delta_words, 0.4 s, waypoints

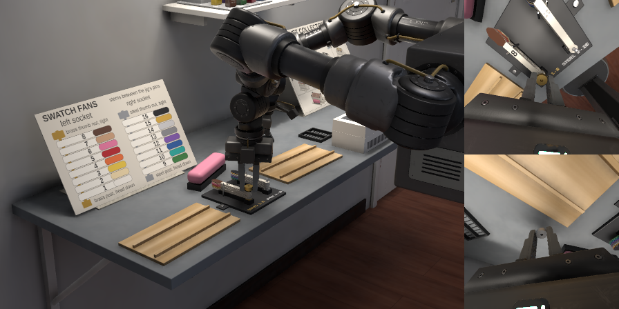R 63 695 1776, -17 98 13, 2 14 -99, 21. L 40 687 1503, 0 100 0, 99 0 -13, 20. Base. Camera 743, 0 37 93, 100 0 0

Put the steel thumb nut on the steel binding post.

R right 31 up 52 near 31 tipaway 8 ccw 48 tipright 8 close 20 L left 1 cw 55 close 3 B500500500
